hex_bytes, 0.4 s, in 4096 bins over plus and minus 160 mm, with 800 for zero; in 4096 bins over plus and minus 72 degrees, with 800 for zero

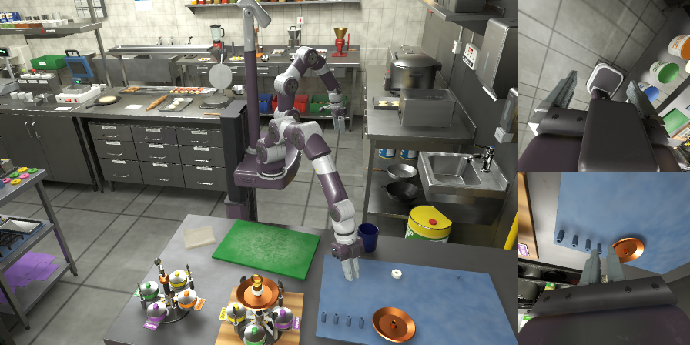R 261 898 873, 15 94 -31, 90 0 43, 16. L 405 808 1856, 15 98 -15, 9 -16 -98, 94. Base. Camera 1041, -2 50 87, 100 5 0

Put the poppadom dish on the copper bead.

8007F9800800800800D527F98037FB800800800000BB47F5807
